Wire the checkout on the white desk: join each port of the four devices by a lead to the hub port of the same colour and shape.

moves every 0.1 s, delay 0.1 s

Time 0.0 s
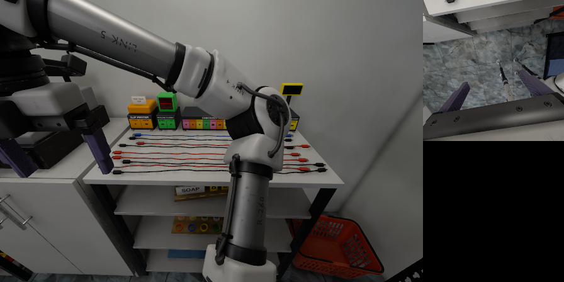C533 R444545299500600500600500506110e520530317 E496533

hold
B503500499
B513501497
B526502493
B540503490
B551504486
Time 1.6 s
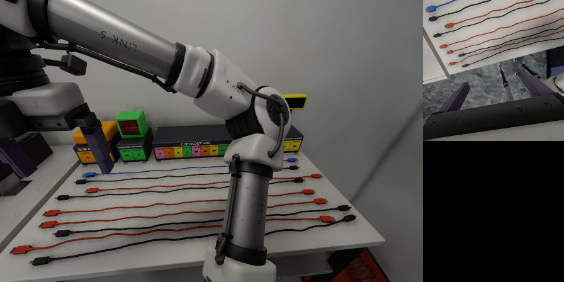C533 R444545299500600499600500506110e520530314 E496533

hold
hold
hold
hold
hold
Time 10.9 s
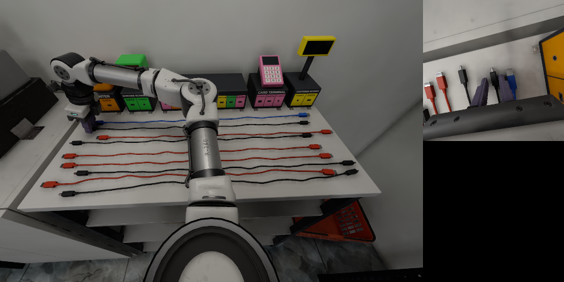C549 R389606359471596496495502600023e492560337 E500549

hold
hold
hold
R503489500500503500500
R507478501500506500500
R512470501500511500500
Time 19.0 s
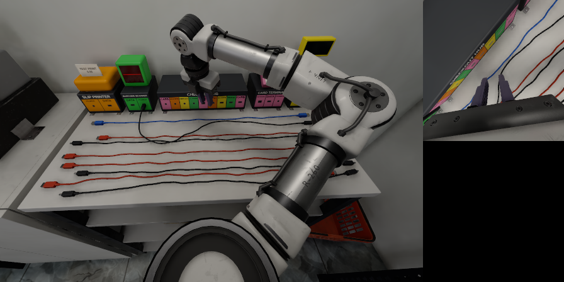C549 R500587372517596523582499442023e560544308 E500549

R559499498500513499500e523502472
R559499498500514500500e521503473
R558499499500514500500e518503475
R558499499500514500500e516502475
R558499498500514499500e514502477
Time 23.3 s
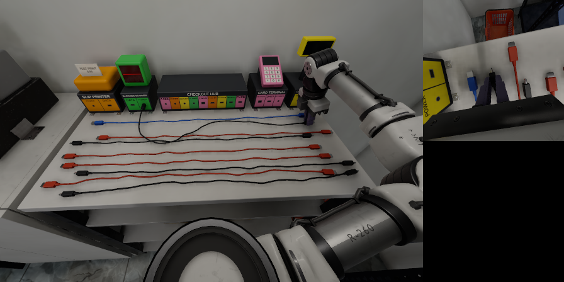C549 R594604367529596501509499400011e584556277 E500549

R482463499500491500500e495480498
R472468499500487500500e496482495
R463476498500483500500e497486495
R458484498500481500500
R456488498500481500500
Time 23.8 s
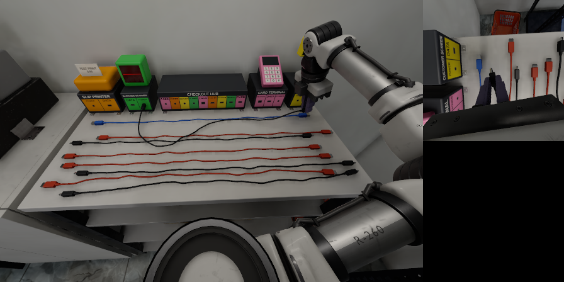C549 R584590367529596507526499404011e582550275 E500549

R455491498499481501500
R454493498499480501500e498496502
R453494498500480501500e497495504
R453494499500481500500e497497506
R452496500500481500500e496500511
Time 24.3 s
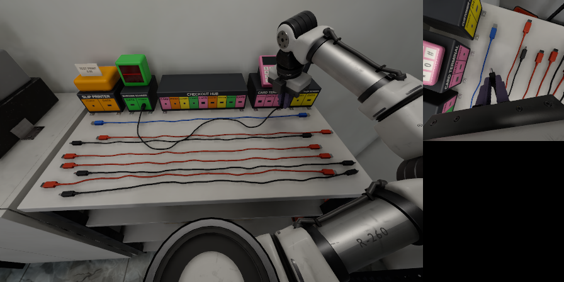C549 R559584366524596517560499420011e581547276 E500549

R452498501500481500500e495500513
R451499501500480501500e494500515
R450500502499480501500e493501518
R450502503500480501500e492502521
R450504504500481500500e490502523
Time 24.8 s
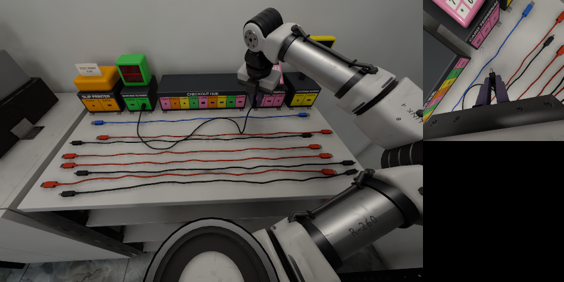C549 R536583366518596523581499442011e579547283 E500549

R449505504500481500500e489502524
R448507504500481501500e486503527
R447509505500480501500e485504528
R447511507500481501500e483506530
R450513510500482500500e480507531
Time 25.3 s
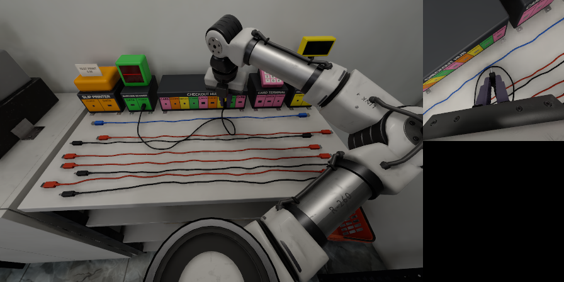C549 R511586368509596527596499472011e573549295 E500549

R454516513500484500500e480508530
R460519515500486500500e480510528
R465520516500488501500e482511525
R473518514500491501500
R481513511500494501500
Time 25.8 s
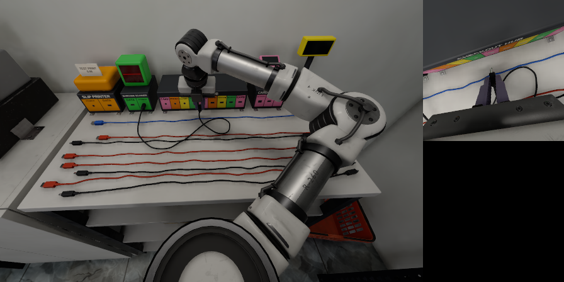C549 R489595375501596528600499499011e562553310 E500549

R490508506
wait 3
R500500500
hold
hold
R500500507501500500500
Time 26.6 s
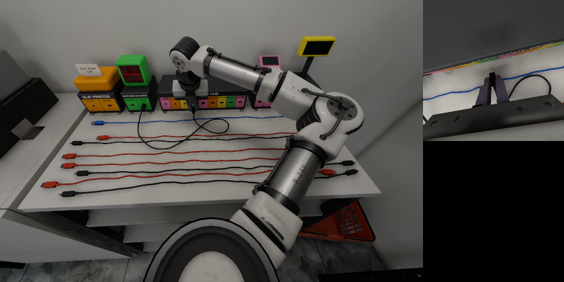C549 R483599378499596528600500504011e559555314 E500549

R499500513
R499500514502500500500
R499500511
R499500509502500500500
R499500510502500500500
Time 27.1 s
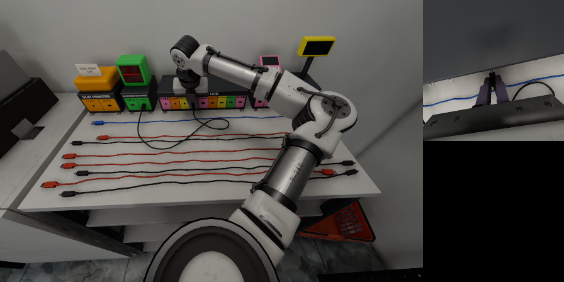C549 R483598383499596530600500504011e558556315 E500549

R499501511503500500500
R500501512
R500501510
Re500498499
hold
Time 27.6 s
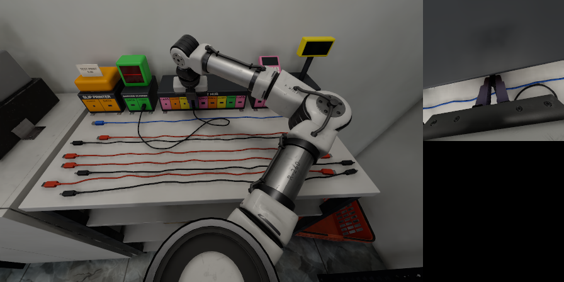C548 R483599385499596529600499505011e556556317 E500549

hold
hold
R500501507
R500501504502501501500
R500500501501501500500
R500500499499500500500
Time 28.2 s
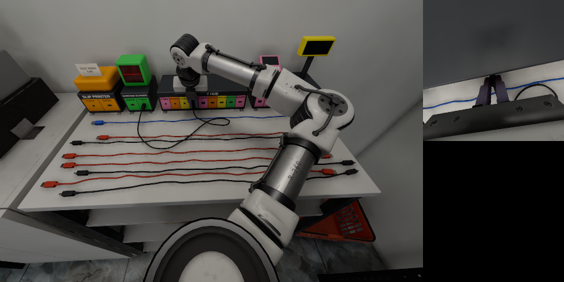C549 R483598385499596529600500504011e557555316 E500549

hold
hold
R500500499500500500512
hold
hold
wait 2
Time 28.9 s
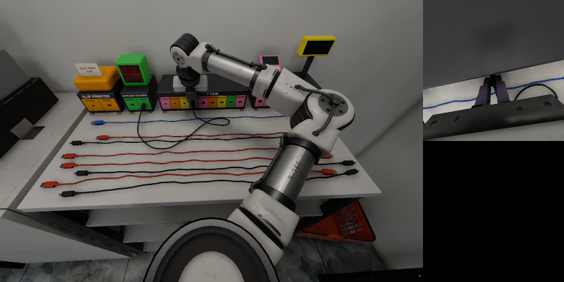C549 R483598384499596529600499504023e557555316 E500549

hold
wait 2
R501490492500504500500
R503480485500508500500
R514473479500513500500
R527475480500517500503e514481479
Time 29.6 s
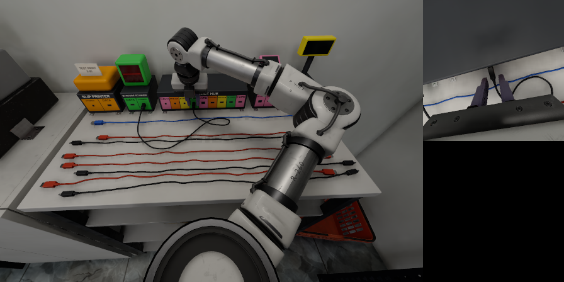C549 R485592379502596529600500495023e558551314 E500549

R542484486500520500500e520485474
R552492492500521500500e522491472
R558498496499521500500e523498472
R558499497499521500500e521500473
R558499497500521500500e519500474
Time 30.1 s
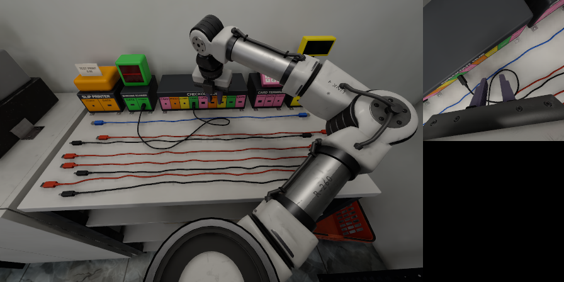C549 R510587375512596526592500460026e569547300 E500549

R558499496500521499503e518499473
R558499496500521499500e515499475
R558499496500521500500e513499477
R558499497500521500500e512499477
R558498496500520500500e510500480
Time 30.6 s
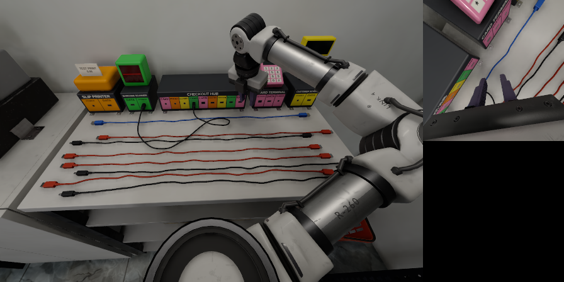C549 R539587373520596520571500430029e577547287 E500549

R557498496500520499500e508500483
R557499496500521499503e506499485
R557500497500521499500e505500488
R557502498500521500504e504501491
R555506502500520500500e502503498
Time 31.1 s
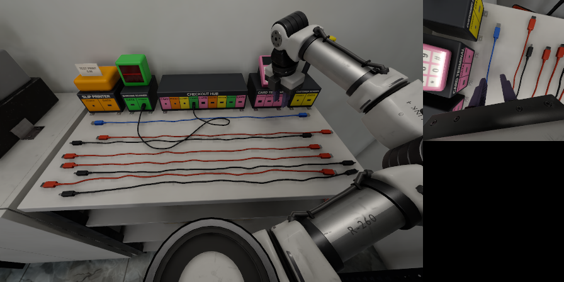C549 R568586371527596511542499409033e580548280 E500549

R552512506500520500500e500505505
R548519512500520499500e498509513
R544523516500519499500e497513517
R533522515500514499500e496512518
R522517512501510500500
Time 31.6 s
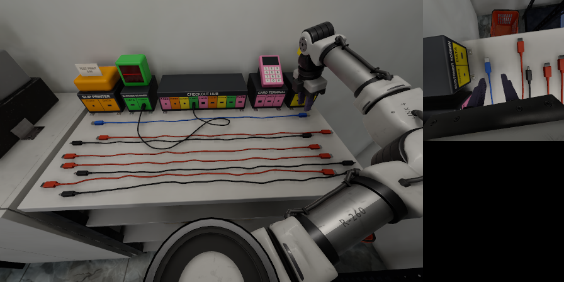C549 R590594375529596502513498401033e579551284 E500549

R510509507
R503503503
R500500501500500499500
hold
hold
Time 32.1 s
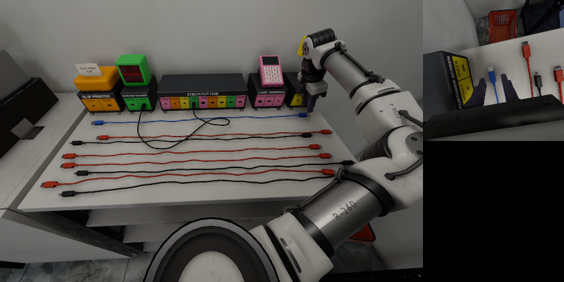C549 R594597378530595501506499400033e578554288 E500549

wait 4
R500511499
R500520499500501500500
R500524499
R500519500
R500511500
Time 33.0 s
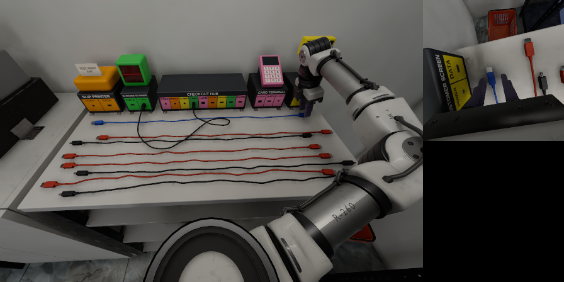C549 R594604377530595501505499400033e580558287 E500549

hold
hold
R499500500500500500467
hold
hold
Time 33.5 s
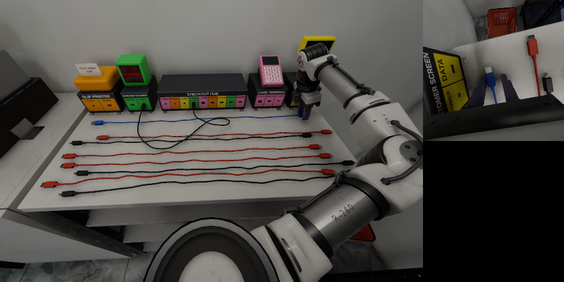C549 R593606377530595501505499400033e580559287 E500549

hold
hold
hold
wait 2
R497489500500498500500e498490498
R493478499500494500500
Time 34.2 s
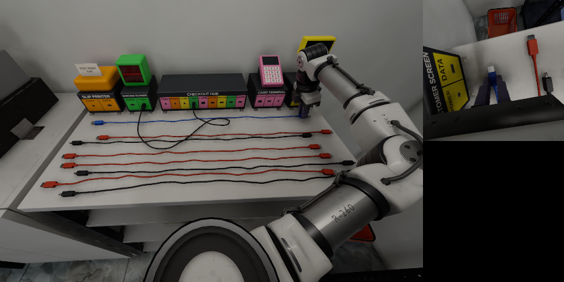C549 R593606377530595501505499400015e580558287 E500549

R488471497500489500500
R486474495500485500500
R485482494500482500500
R485489493500481501500
R485494493500480501500
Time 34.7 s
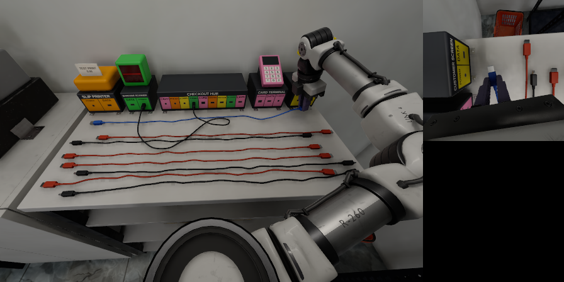C549 R587595376529595508528499404015e581553282 E500549

R486495493500481500500e505497485
R485495494500481500500
R484495494500481500500
R484497494500480500500
R484497495500480500500
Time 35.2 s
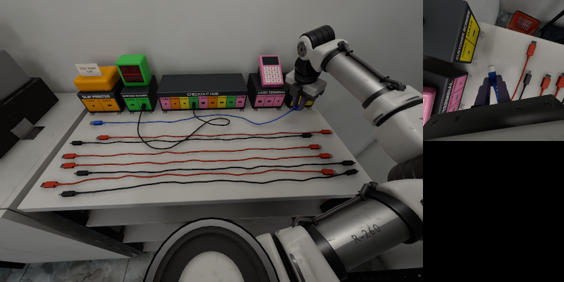C549 R580592372524595517559499419015e583553275 E500549

R484498496500481500500e503502492
R483498497499481501500e502501494
R482499498499481501500
R482500499500480500500
R482502499500480500500
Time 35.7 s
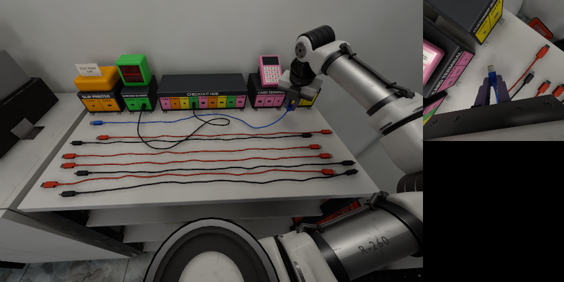C549 R571591371517596523582500443015e585555272 E500549

R481502499500481500500
R481503500500481501500e502506498
R480504502500481500500
R481505504500481500500
R480507507500481500500
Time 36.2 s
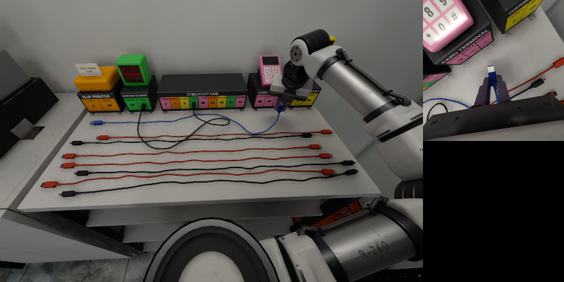C549 R561593371508596528597500474015e586558272 E500549

R480510512500482501500
R481511517500484500500
R484511518500487500500
R489509516500491500500
R494505509500495500500
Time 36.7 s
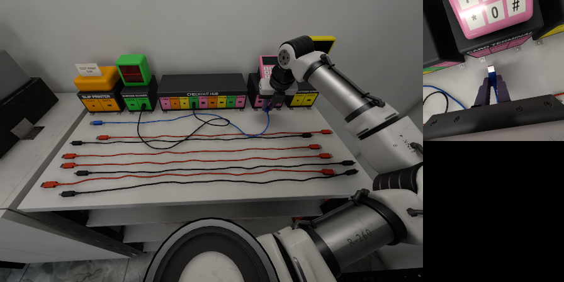C549 R552598378500596529600500501015e584563280 E500549

hold
hold
hold
hold
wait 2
R500500506e498497504
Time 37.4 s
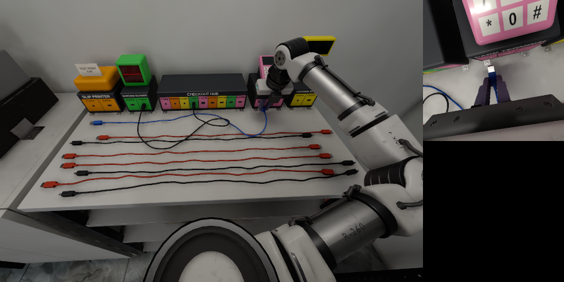C549 R551598379499596529600500504015e584564281 E500549

R499500512501500500500e496497509
R499500513e496498509
R499501510501500500500e497500507
R500500507501500500500
R500500507
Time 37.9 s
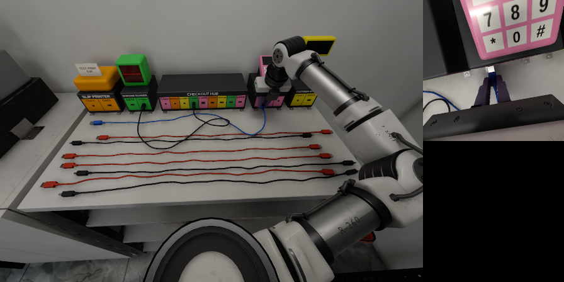C549 R551599384499595530600500504015e582563284 E500549

R500500508501500500500
R500501507
R500500504
R500500502501500500500
hold
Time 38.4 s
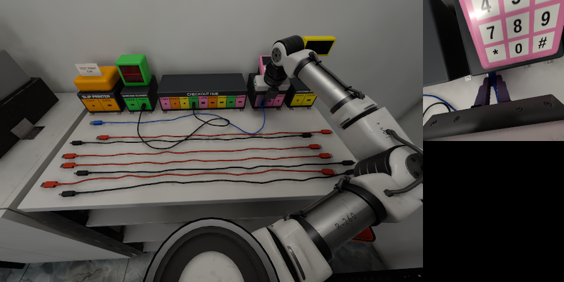C549 R551599387499595531600500504015e582563286 E500549

hold
R500500503
R500501506502500501500
R500501507
R499501509503501500500
R499501510503501500500
